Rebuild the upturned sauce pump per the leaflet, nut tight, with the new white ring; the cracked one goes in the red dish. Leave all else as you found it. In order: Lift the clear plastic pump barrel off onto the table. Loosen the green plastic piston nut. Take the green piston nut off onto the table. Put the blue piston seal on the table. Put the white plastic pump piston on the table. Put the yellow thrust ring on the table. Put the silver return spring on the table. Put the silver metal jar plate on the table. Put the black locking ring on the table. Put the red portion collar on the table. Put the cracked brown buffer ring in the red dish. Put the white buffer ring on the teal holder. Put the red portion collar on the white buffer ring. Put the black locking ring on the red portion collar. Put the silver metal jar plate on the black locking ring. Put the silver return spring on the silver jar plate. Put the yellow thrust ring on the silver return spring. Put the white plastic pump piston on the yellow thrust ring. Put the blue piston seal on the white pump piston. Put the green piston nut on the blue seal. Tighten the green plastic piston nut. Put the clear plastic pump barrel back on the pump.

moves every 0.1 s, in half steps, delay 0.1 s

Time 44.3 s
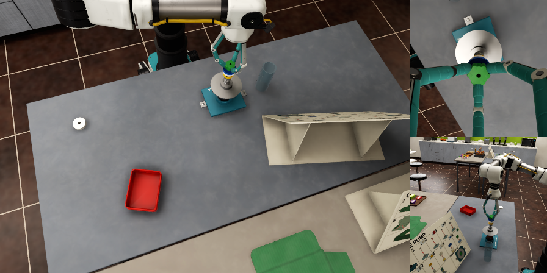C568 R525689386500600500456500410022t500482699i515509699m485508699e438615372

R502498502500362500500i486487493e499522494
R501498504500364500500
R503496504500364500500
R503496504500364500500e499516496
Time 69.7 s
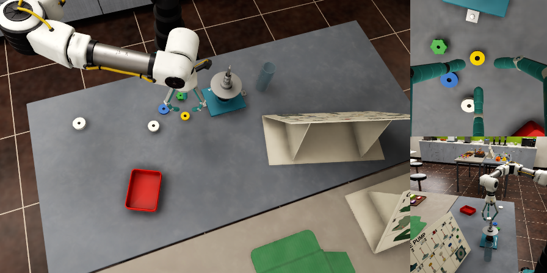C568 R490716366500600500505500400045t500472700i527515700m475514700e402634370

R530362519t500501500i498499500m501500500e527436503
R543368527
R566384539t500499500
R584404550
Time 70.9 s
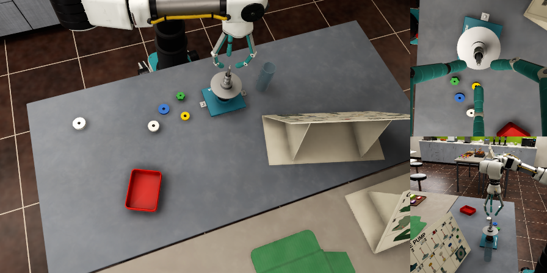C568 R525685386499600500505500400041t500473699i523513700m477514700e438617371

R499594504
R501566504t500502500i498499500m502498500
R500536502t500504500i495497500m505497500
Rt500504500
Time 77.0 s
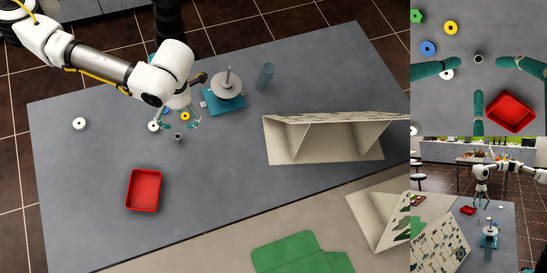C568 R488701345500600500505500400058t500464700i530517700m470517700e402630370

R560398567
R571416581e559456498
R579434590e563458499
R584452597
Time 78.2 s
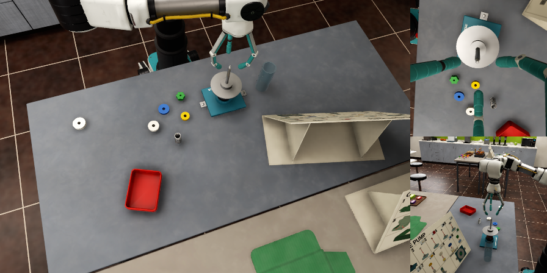C568 R524683385499600500505500400058t500464700i531517700m469518700e437616371

R503620506
R501622504
R501612504
R500588502
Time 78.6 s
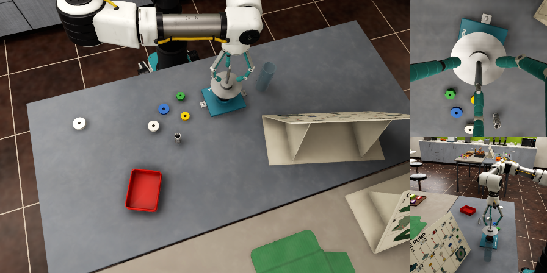C568 R525704386500600500505500400058t500464700i531517700m469518700e438625369

R500560502t500504500i497498500m503498500
R500532502t500509500i492496500m508496500
Rt500513500i489494500m511494500
R501502504t500513500i489494500m511494500
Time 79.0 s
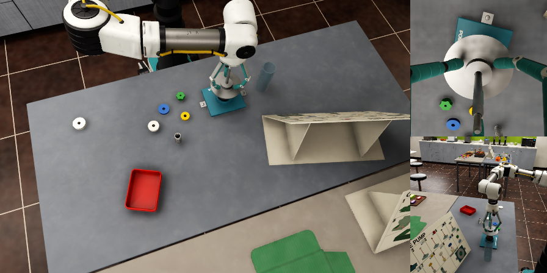C568 R525714386500600500505500400045t500471700i525515700m475515700e439632368

Rt500505498i494497498m506496498
Rt500508497i490493496m510494496
Rt500511496i485490494m515491494
Rm514492495
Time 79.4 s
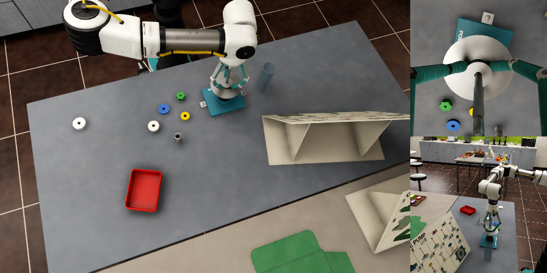C568 R525715386500600500505500400035t500476699i521512699m480512699e439632368

Rt500509498i489493497m510494497
Rm510493497
R500484502
R500458502
R501424504
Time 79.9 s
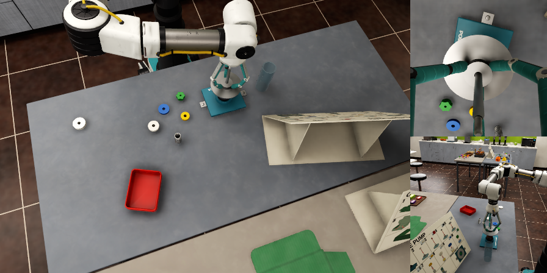C568 R525714386500600500505500400034t500476699i521512699m480512699e439632368

R501390504e495442507
R503370504t500511497i487492496m512492496
R503358504t500512496i485490494m514491495
R499372496t500514496i483489494m515490495
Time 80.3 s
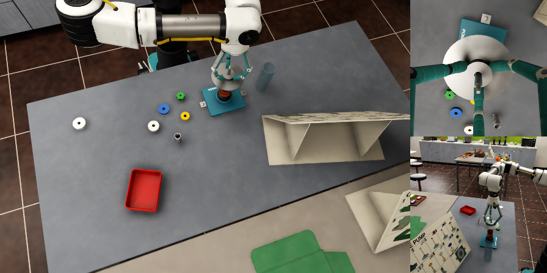C568 R525695386500600500505500400034t500476699i520512699m480512699e438621370

R497390480t500513496
R490422453i484489494
R482454420
R475480393
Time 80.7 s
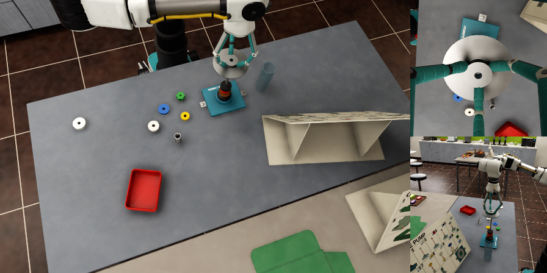C568 R525679383500600500506500400034t500477699i520512699m480512699e437615371

R472496375
R471506369
R471514369
R469524371
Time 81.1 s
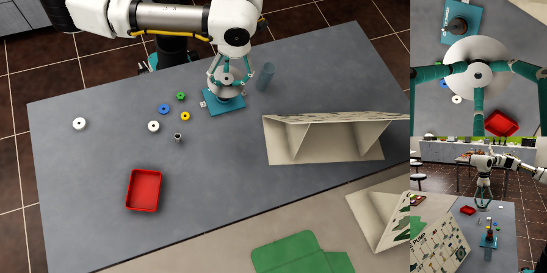C568 R520677363500600501505501400034t500477699i520512699m480512699e432617370

R470536373
R473552379
R476566388
R479584402
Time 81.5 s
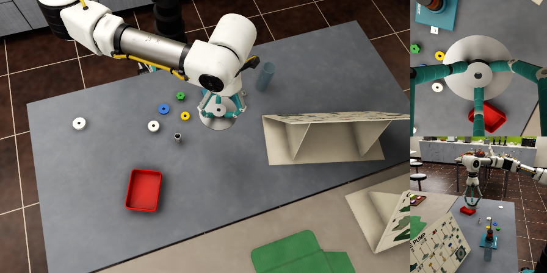C568 R515684340500600501505501400034t500477699i520512699m480512699e432621369

R481600418
R485614438
R490624455
R495630472e511564496
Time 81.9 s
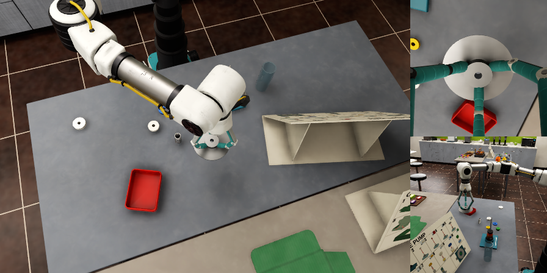C568 R512700324500600501505501400034t500477699i520512699m480512699e434630368

R498632488m515489494e508562499
R500628498
R500620502
R500598502
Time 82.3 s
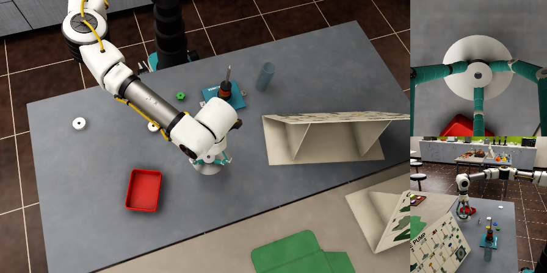C568 R511723320500600501505501400033t500477699i520512699m480512699e436641368

R499570504
R501542504t500507499i492494498m508495498
R501520504t500501500i500500501m500500501
Rt500499500i501501500m499500500
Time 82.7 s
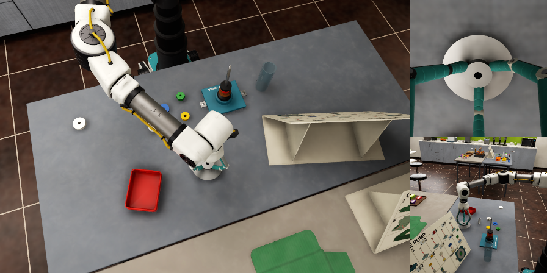C568 R511738320500600501505501400034t500476699i520512699m480512699e437648368

Rt500499499i501501499m499500499
Rt500498499i502501499m498501499
Rt500498500i502501500m498501500
Rt500491500i507504500m492504500
Rt500491501i508504501m492505501
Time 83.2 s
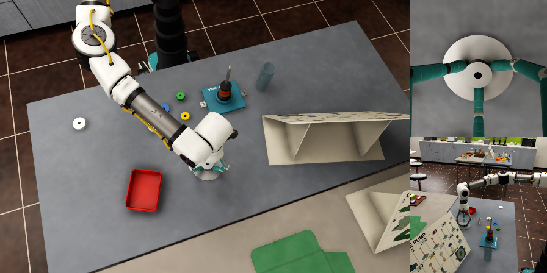C568 R511739320500600500505500400040t500473698i523514699m478513699e437649368

Ri506503500
Rm497502500
R498496502
hold
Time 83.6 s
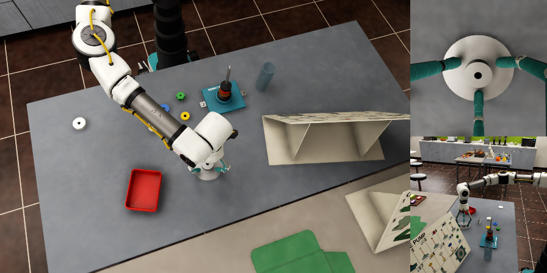C568 R511739320500600500505500400058t500464699i530518699m470518700e437649368

hold
hold
R500472502
R500442502
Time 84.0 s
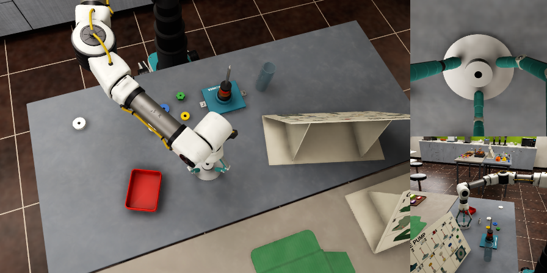C568 R511739320500600500505500400058t500464699i531518699m469518699e437649368

R500402502
R501378504t500501500i499500500m501499500
R502364510i500500501m500499500
R503360516
